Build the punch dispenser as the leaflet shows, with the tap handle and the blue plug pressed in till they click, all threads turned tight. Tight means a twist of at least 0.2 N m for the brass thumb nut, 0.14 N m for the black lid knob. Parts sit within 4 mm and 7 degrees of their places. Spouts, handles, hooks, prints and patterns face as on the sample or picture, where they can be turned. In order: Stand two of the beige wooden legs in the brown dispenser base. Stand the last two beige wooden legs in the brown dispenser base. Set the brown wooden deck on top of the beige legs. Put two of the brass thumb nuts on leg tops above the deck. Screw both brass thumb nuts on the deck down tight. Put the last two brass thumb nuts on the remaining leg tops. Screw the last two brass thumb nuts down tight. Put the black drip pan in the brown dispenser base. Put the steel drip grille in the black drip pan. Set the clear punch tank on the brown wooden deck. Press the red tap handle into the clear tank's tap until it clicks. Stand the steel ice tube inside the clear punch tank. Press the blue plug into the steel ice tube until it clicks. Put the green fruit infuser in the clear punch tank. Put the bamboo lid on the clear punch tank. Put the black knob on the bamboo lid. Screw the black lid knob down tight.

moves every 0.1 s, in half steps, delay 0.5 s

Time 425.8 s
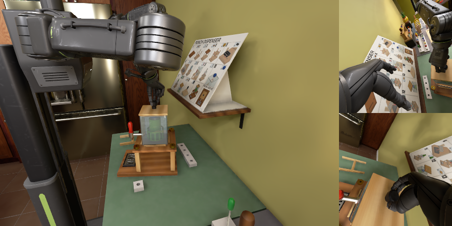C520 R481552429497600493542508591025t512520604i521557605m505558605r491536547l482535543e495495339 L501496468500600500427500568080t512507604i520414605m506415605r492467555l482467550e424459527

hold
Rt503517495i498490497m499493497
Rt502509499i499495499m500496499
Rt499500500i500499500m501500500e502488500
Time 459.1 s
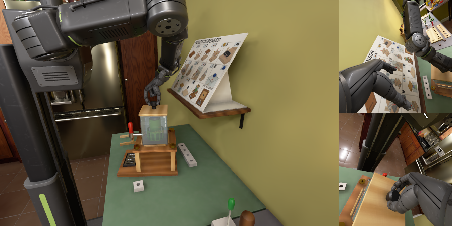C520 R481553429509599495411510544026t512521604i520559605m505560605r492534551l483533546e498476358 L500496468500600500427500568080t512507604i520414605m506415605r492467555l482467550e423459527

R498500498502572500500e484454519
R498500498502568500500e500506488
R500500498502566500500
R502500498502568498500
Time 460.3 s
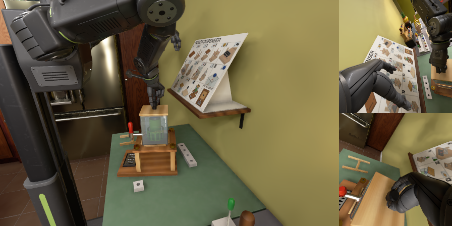C520 R481553429497600492535509593025t513521604i520559605m505560605r492534548l482534544e495471347 L500496468500600500427500568080t512507604i520414605m506415605r492467555l482467550e424459527

Rt498515496i499493498
Ri499492498m500492497r499501499
hold
Rt499510497i499495499m500495498r500501500
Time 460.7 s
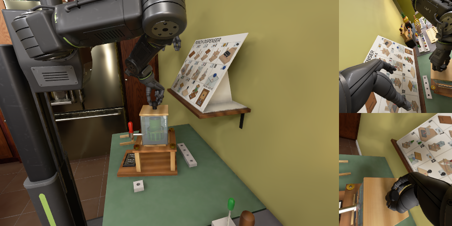C520 R481553429494600494569508572025t514521604i520558605m505559605r492534548l482534544e497477351 L500496468500600500427500568080t512507604i520414605m506415605r492467555l482467550e424459526

Rt500502500i500499500m500499500r501500500
Rt500499500i500501500m500501500
Rt500499500i500502500m500502500r500499500
R498496498500496498500t499499500i500502500m500503500
R498484498500484498500t499498500i500503500m500503500e496478491
R498474498500464500500t499493500i500507500m500506500r500500501l500500501e490464476
R496478499500430500500i499506500r500501504l500499504e484456464
R496488499500406502500r500499505e482450468
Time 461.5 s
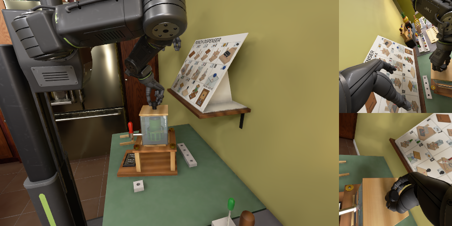C520 R481553429495600494570508571028t514519605i521559605m506560605r492536547l482535543e497478351 L500496468500600500427500568080t512507604i520414605m506415605r492467555l482467550e424459526

R496494499500394502500t500498500r500499503l500499502e483452481
R498496498500392500500r499500502l501498503e490472488
R498496500502394500500r500500502e497494493
R500496502502394500500r500500502e508538491
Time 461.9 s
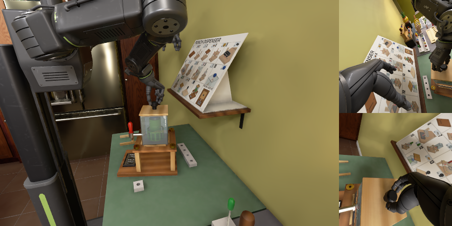C520 R482551429496600494564508577034t513516605i521563605m506564605r492535547l482535543e497475350 L501496468500600500427500568080t512507604i520414605m506415605r492467555l482467550e424459526

R498498502502388500500l500500501
R496498501502380502500r500500502
R494498499502376502500l500501501
R492496499502374502500e516556546
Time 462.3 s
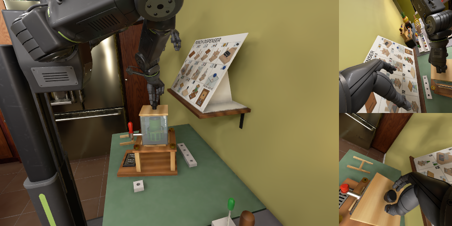C520 R481550428499600490513510599043t513511605i520567605m506567605r492534552l482533547e494468346 L500496468500600500427500568080t512507604i520414605m506415605r492467555l482467550e424459526

R492496499502374502500e514536566
R494498499502374502500r500499501e511516581
R494498499500376502500e505482591
R496498497500386500500e498456597
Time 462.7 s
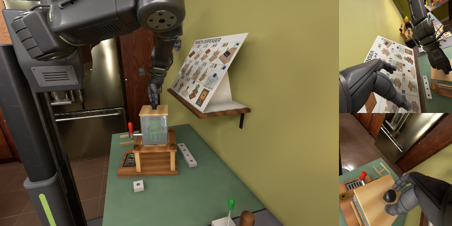C520 R482550429506599491452511587043t513511605i520567605m506567605r492534554l482532549e496476345 L501496468500600500427500568080t512507604i520414605m506415605r492467555l482467550e424459527

R498498498500420500500e494454572
hold
hold
hold
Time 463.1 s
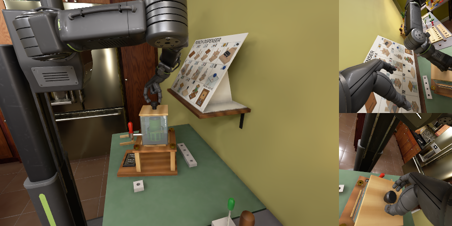C520 R481550429509600497406509534043t513511605i520567605m506567605r492534555l482533550e498483354 L501496468500600500427500568080t512507604i520414605m506415605r492467555l482467550e423459526

hold
hold
hold
R496514499t500504500i500497500m500497500
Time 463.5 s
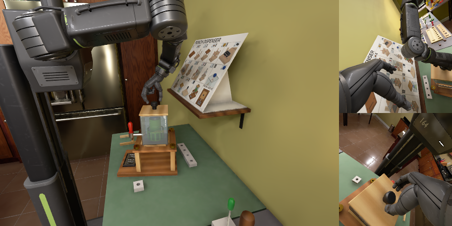C520 R481550429509600502402509484043t513511605i520567605m506567605r492533556l482533550e498477366 L500496468500600500427500568080t512507604i520414605m506415605r492467555l482467550e423459527

R496526499t500509500i500491500m500491500
R498524498t500512500i500488500m500488500
R498512498t500506499i500498500m500498500r500500499
Rt501514497i499495499m499495498r500500498l500500498
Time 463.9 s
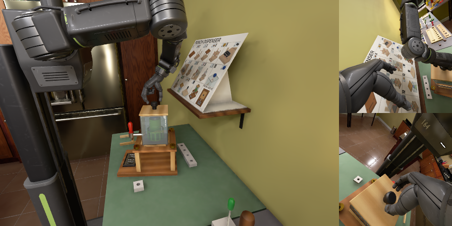C520 R481550429509600502402509482043t513511605i520567605m506567605r492533556l482533550e498477367 L501496468500600500427500568080t512507604i520414605m506415605r492467555l482467550e423459527

R496500497500508500500t502522493i499492497m499492496r500500497
R496500497500542500500t502523493i499489497m499489496
R498500500500582498500t502523492i499488497m500488496r500500497l501500498e500488449
R498498500500612498500m500488496
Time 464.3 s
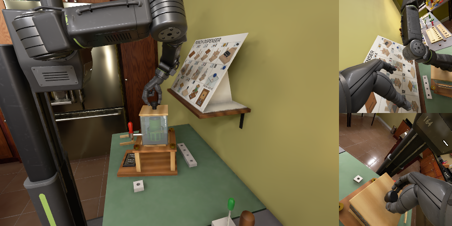C520 R481553429509600502402509482029t513518605i520560605m506560605r492533556l482533550e498479367 L500496468500600500427500568080t512507604i520414605m506415605r492467555l482467550e423459527

R500498500500622500500r500500498l501501498e493468431
R500498500502622500500r500500498l500500498
R500500500502618500500
R500500498502610500500r500500498l500500498
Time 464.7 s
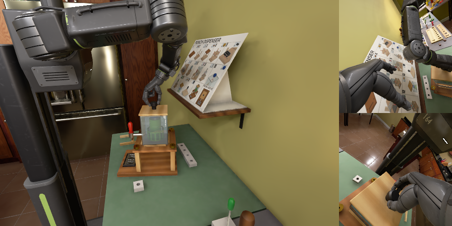C520 R481553429509600501401509489025t513521604i520559605m505559604r492533553l482533548e498479366 L501496468500600500427500568080t512507604i520414605m506415605r492467555l482467550e423459527

R500498498502600500500e483444483
R502498498502590500500e481442503
R500500500502582500500i498488497r500501499l500501499e480438519
R498500500502574500500e488466510
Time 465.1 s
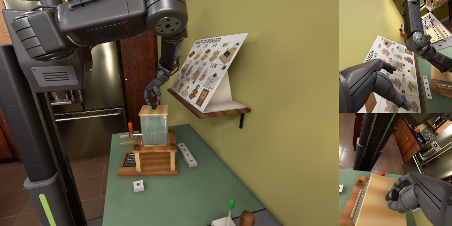C520 R481553429509599495415510552025t512522604i520558605m505559604r492533551l483533546e497474356 L500496468500600500427500568080t512507604i520414605m506415605r492467555l482467550e423459527

R496500499502570500500
R498500500502570500500r499501499l500501499
R500500500502570500500
R502498498502574498500
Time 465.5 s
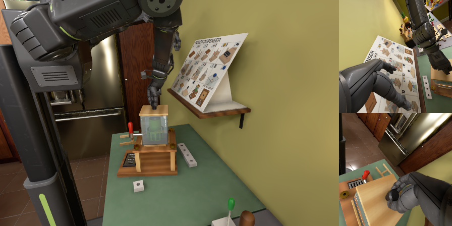C520 R481553429505599491459510591025t513522604i520559605m505559604r492533549l482533544e494464352 L500496468500600500427500568080t512507604i520414605m506415605r492467555l482467550e424459527

R502498498500582498500
R502500498500592498500t504523492r500501499
R502500498500596498500e515544529
R502498498502574498500
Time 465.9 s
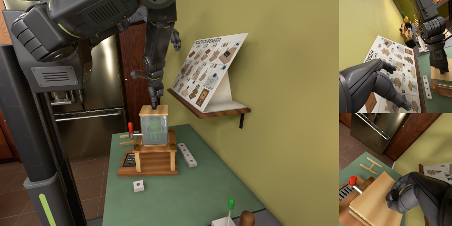C520 R481553429500600490499510600025t512521604i520558605m505559604r492534548l482534543e494463351 L501496468500600500427500568080t512507604i520414605m506415605r492467555l482467550e424460526

hold
hold
hold
hold
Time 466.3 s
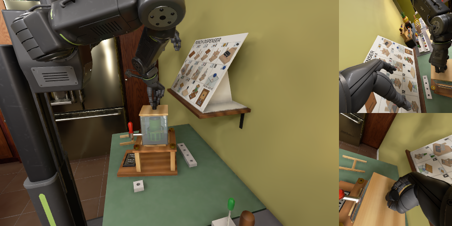C520 R481553429496600491543509590025t513521604i520558605m505559604r491535547l482535543e496474348 L500496468500600500427500568080t512507604i520414605m506415605r492467555l482467550e424459526

hold
R498500498t501513496i499493498m500494498
Rt500501500i500499500m500499500
Rt500499500i500501500m500501500
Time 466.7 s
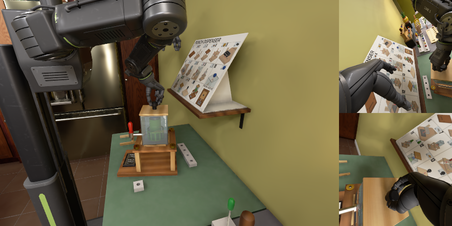C520 R481553429494600494569508572025t513521604i520558605m505559604r492536547l482535542e497478351 L500496468500600500427500568080t512507604i520414605m506415605r492467555l482467550e424459526

R498496498500498500500t500499500i500502500m500502500
R498484498500486498500t500499500i500503500m500502500
R498474498500468498500t500498500i500503500m500503500
R496478497500436500500t500492500i500507500m500507500r500499502l500500502e486462467
R496486499500410502500i500505500m500506500r500498505l500499502e484452468
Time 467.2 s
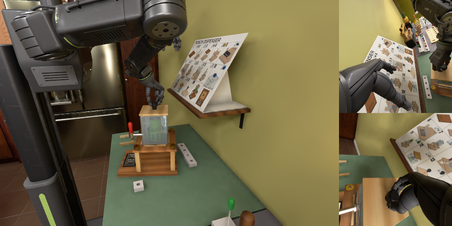C520 R481553429495600494569508571027t513519604i520559605m505559605r492536547l482535542e497478351 L500496468500600500427500568080t512507604i520414605m506415605r492467555l482467550e424459526

R496494499500396502500t499495500i500504500r500500504l500498505
R496496499500394500500r500500503l500499503e486450497
R498496500502398500500r500500502e491466506
R500496502502400500500l500500501e502510498
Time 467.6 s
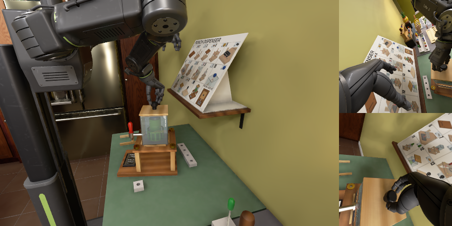C520 R482551429496600493561508579032t513517604i520562605m505562605r492536547l482535542e497476350 L501496468500600500427500568080t512507604i520414605m506415605r492467555l482467550e424459527

R500496502502396500500r500500502l500500501
R498498500502388500500r500500502
R494498497502380502500l501500501
R493498497501376504500r500500502l501500501e518572534
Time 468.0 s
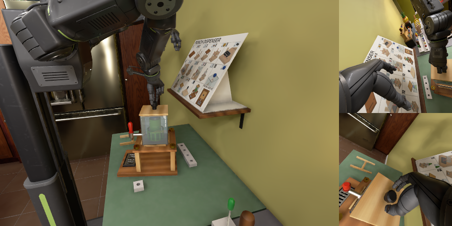C520 R481550428500599490508510599043t513511604i520567605m505567605r492535552l482533547e494468346 L501496468500600500427500568080t512507604i520414605m506415605r492467555l482467550e424459527

R492498499501374504500l500500501e516552556
R494498499502374502500l500500501e512524576
R494498499500376502500l500500501e508508585
R496498499500378500500e501476600
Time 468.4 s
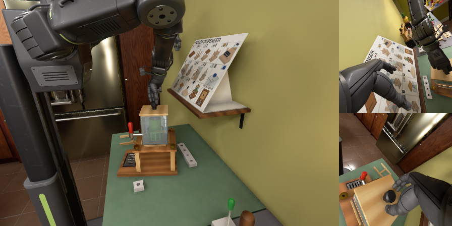C520 R482550429506599491450511586043t512511604i520567605m505567605r492534554l481533548e495472346 L501496468500600500427500568080t512507604i520414605m506415605r492467555l482467550e424459527

R496498499500404500500e496466585
R498498498
R499500496500476500500
hold
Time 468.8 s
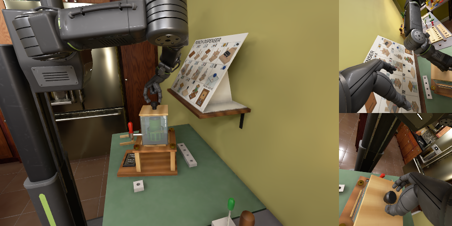C520 R481550429509600497406509532043t512511604i520567605m505567605r492534555l482533549e498482353 L501496468500600500427500568080t512507604i520414605m506415605r492467555l482467550e424459527

hold
hold
R500514498t500504500i500496500m500497500l500499501e498494510
R500526498t500510500i500491500m500491500e497490516
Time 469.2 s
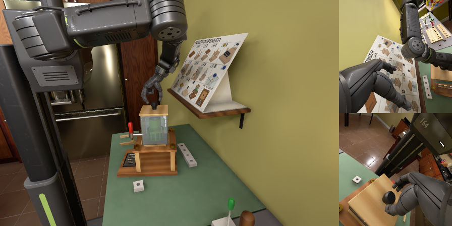C520 R481550429509600502402509483043t512511604i520567605m505567605r492534555l482533549e498478366 L500496468500600500427500568080t512507604i520414605m506415605r492467555l482467550e423459527

R500524498t500512500i500489500m500489500
R498510498t500503500i500499500m500499500
R498502498500500498500t501510498i499496499m500497499r500500499l501501499
R498500498500506498500t502519495i499492498m500493498r500500497l501500498
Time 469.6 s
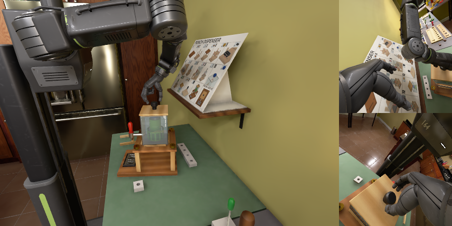C520 R481550429508600502402509481043t512511604i520567605m505567605r492534555l482533549e498477367 L501496468500600500427500568080t512507604i520414605m506415605r492467555l482467550e423459527

R498500498500534498500t502524492i499488497m500489496
R498500498500568500500l501500498
R498500498500592500500t503524492i498488497m499487496r500500498l501500498
R498500498500602500500r500500498
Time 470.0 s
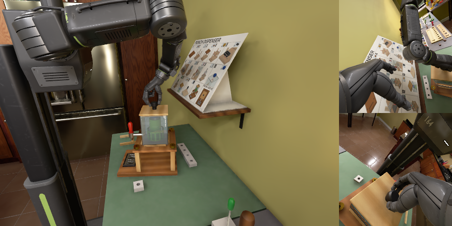C520 R481553429509600502402509482029t512518605i520560605m505561605r492534555l482532550e498476369 L500496468500600500427500568080t512507604i520414605m506415605r492467555l482467550e423459527

R498500500502602500500t507523493r500500498l500500498e494480444
R500498500502596500500t509523492r500500498l500500498
R502498502502570500500
Rt512523492m499485495r500500498l500500498
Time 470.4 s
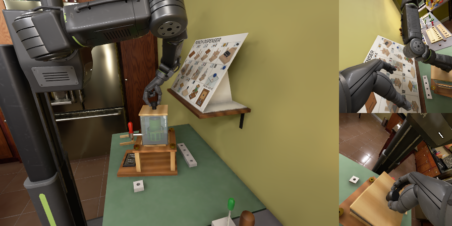C520 R482553429510600499401510504025t510522604i521558605m506561605r492534553l483533548e498476366 L501496468500600500427500568080t512507604i520414605m506415605r492467555l482467550e423459527

hold
Rt515523492i497489497r500501498l500501499
hold
Rt516523492l500501499
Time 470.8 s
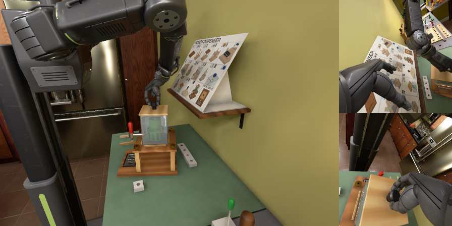C520 R481553428508600494418509557024t506522603i521557605m505561605r492534550l483533546e497473356 L500496468500600500427500568080t512507604i520414605m506415605r492467555l482467550e424459527

R500500498t509512498i498494499m499492498
R500500498500500498500t499500500i500500499m500499500r500499501l500499500
R498500498t500499500i500501500m500501500
Rt500499500i500502500m500502500
Rt501498500i500502500m500502500
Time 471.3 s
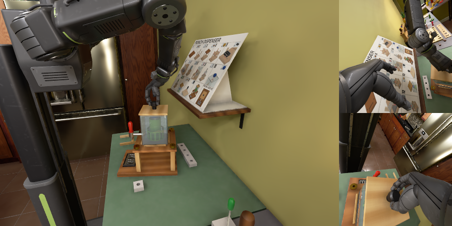C520 R481553429506600494424509565023t506523603i521556605m505561605r492535548l482534543e497471354 L500496468500600500427500568080t512507604i520414605m506415605r492467555l482467550e424459526

Rt501497500i500503500m500502500
R498492500500506500500t503491500i499508500m500507500r500500502l500500501
R497478504500520500500t505492501i499509500r500500503l500501503
R497474506500532500500t506494501i499506500m500504500r500499503l500500504
R497480504500538500500i499502500m500499500r500500502e492478488
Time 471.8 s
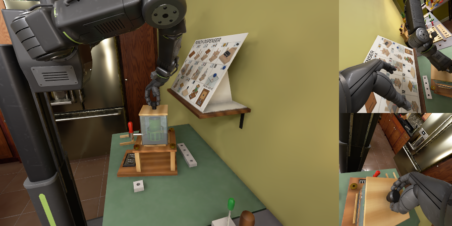C520 R481553429507600494424509565028t505521604i522559605m506563605r492534549l482533544e497471354 L501496468500600500427500568080t512507604i520414605m506415605r492467555l482467550e424459527

R498490502500534500500t503499500m500497500r500500502e494486489
Rr500500502l500500501
Rl501500501
Rr500500502l501500501
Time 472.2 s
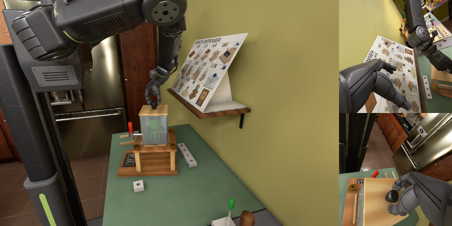C520 R481552429506600494429509569042t508513604i521567605m506570605r492534551l482533546e496470353 L501496468500600500427500568080t512507604i520414605m506415605r492467555l482467550e424459527

Rl500500501
Rl500500501
R496502497t500503500i500497500m500497500l500500501
R496514497t500508500i500492500m500491500
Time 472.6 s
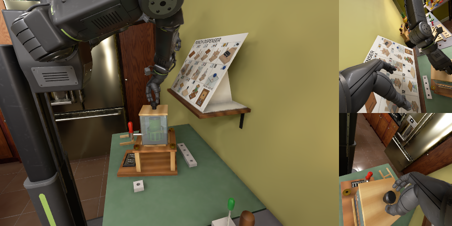C520 R481550430505600492442509581043t512512604i520568605m506567605r492533553l482533548e495466352 L500496468500600500427500568080t512507604i520414605m506415605r492467555l482467550e424459527

R496526497t500512500i500488500m500488500
R498524500502500498500t500503500i500499500m500498499
R498512500t501510498i499496499m500496498r499501499l500500499
Rt502519494i499494498m499493496r500500497l500500498
R498500498500502500500t503524492i499489497m499489496l501500498
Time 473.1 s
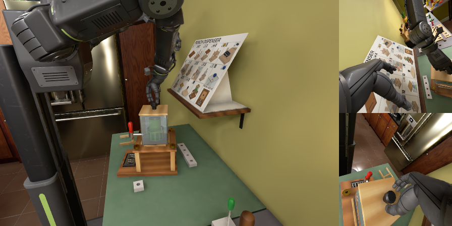C520 R481550429505600492442509581041t512513604i520566605m506566605r492533555l482533550e495466352 L501496468500600500427500568080t512507604i520414605m506415605r492467555l482467550e424459526

Rt502522493r500500498l501500498
R498498500500506500500t502515497i499492499m500491498r500500498l501501498
R498498500500520500500t502517495i499491498m500490497r500500498l500500498e498492498
R498498498500536500500t502515496i499492499m500491498r500500498l500500498e495484495
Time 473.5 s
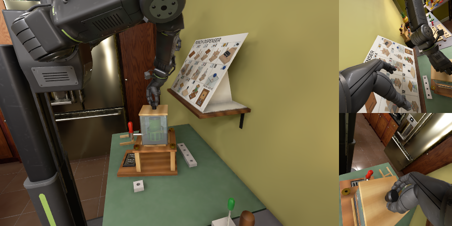C520 R481553430506600493442509581028t512519604i520560605m506559605r492534555l482533549e495468352 L501496468500600500427500568080t512507604i520414605m506415605r492467555l482467550e424459526

R498500498500548500500t502518495i499491498m500490497r500500498l500500498e494482499
R500500498500552500500t504520494i498490498m499489497r500500498e491472502
R500500500500550500500t506522493i498489497m499487496r500501498l500501498e490464512
R500500500500546500500t508522493e491470515
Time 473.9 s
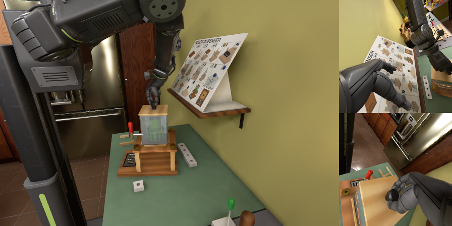C520 R481553430505600493444509582025t512521604i520559605m505559605r492534552l483533547e495468352 L500496468500600500427500568080t512507604i520414605m506415605r492467555l482467550e423459526

R500498500500534500500m500487495
R500498500500524500500t511522492r499501499l500501499e500500498
hold
Rt513523492
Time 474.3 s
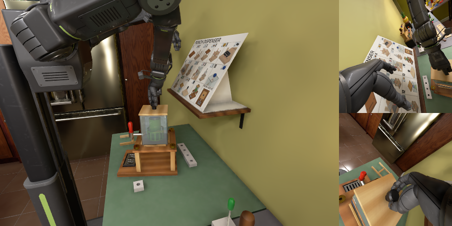C520 R481553429503600492467509594025t508521604i521558605m505559605r492534549l482533545e494465352 L500496468500600500427500568080t512507604i520414605m506415605r492467555l482467550e424459527

R500498498500504498500
Rt514523492m498487495r500501499
hold
Rt515523492i497490497
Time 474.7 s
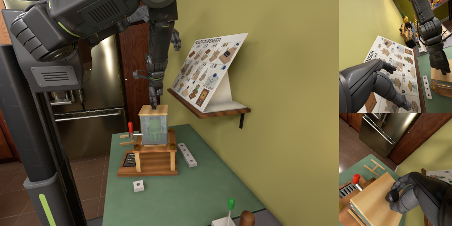C520 R481553430501600491484509598024t506522603i521557605m506559605r492535548l482534543e493461353 L500496468500600500427500568080t512507604i520414605m506415605r492467555l482467550e424459526

hold
R500500498t509512498i498495499m499493498
R498500498t499500500i500499500m501500500e503512494
R496500497500500498500t500499500i500501500m500501500e504516489
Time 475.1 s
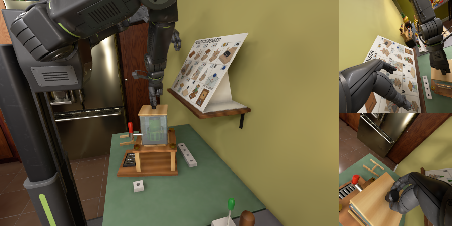C520 R481553430502600492486508599024t507522603i521557605m506559605r491536547l482535543e494462353 L500496468500600500427500568080t512507604i520414605m506415605r492467555l482467550e424459527

Rt500499500i500502500m500502500e505520487
R498498498t501499500i500502500m500502500
Rt501498500i500503500m500503500e504520489
Rt503492500i499508500m500507500r500499503l500500502
R496500499500502500500t504493500m500505500l500499502
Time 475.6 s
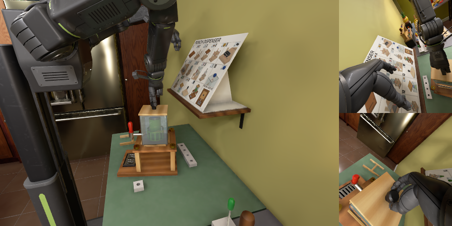C520 R481553430502600492486509599026t506520604i521558605m506560605r491536547l482535543e494462352 L500496468500600500427500568080t512507604i520414605m506415605r492467555l482467550e424459527

Rt504495501i499504500m499502500r500499506l500498505
Rt503499501l500499503
hold
Rt502500500r500500502l501500501
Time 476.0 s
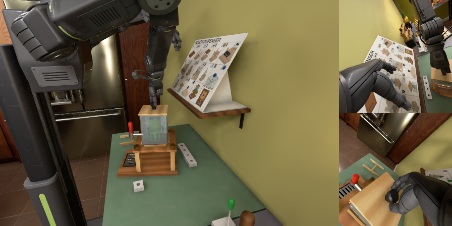C520 R481553430503600492485508599031t507518604i522561605m506562605r491536547l482535543e494465350 L501496468500600500427500568080t512507604i520414605m506415605r492467555l482467550e424459527

R498496498t501498500i499502500m500503500r500500502l501500501
R499476496t501492500i499508500m500508500e497500483
R500456490t500491500i500509500m500510500l500500501e493498464
R508446459502500500500i500507500m500507500r500499501l500500501e482502425
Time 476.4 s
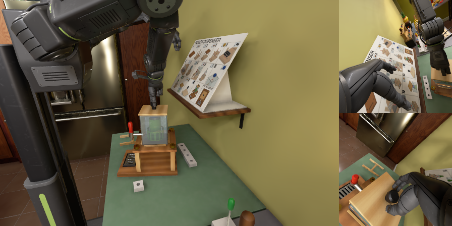C520 R481553430502600492486508599041t511512604i520566605m505566605r492535553l482533547e495466349 L501496468500600500427500568080t512507604i520414605m506415605r492467555l482467550e424459527

R519448424506500501500t500496500l500500501e468522380
R526460393508500501500l500500501e451540352
R532472376507500503500e434550343
R533480370507498503500e420550352
R532482376507498503500e413556369
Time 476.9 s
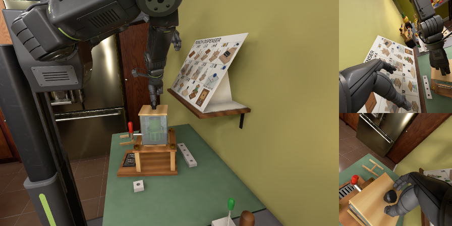C520 R481550429502600492486508599053t512507605i520572605m505572605r492535555l482533548e494466347 L501496468500600500427500568080t512507604i520414605m506415605r492467555l482467550e424459527

R526484395e419554393
R520488418504500501500
R512492449
R505498474
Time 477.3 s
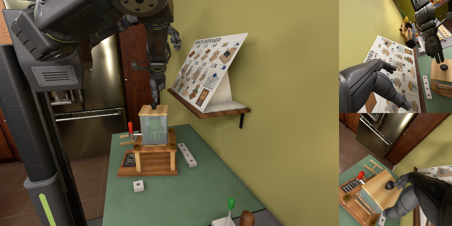C520 R485543415502600496487505599060t512503605i520575605m505575605r492534555l482533549e487471325 L500496468500600500427500568080t512507604i520414605m506415605r492467555l482467550e423459527

R500498490500500502500
R498500498
hold
hold
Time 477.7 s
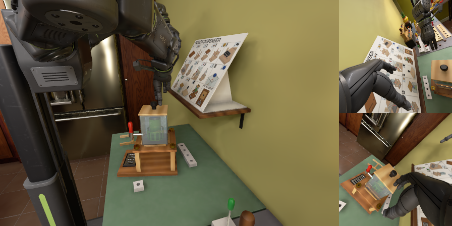C520 R490540396501600500486500599060t512503605i520575605m505575605r492534555l482533549e473479305 L501496467500600500427500568080t512507604i520414605m506415605r492467555l482467550e424459527

hold
hold
hold
hold
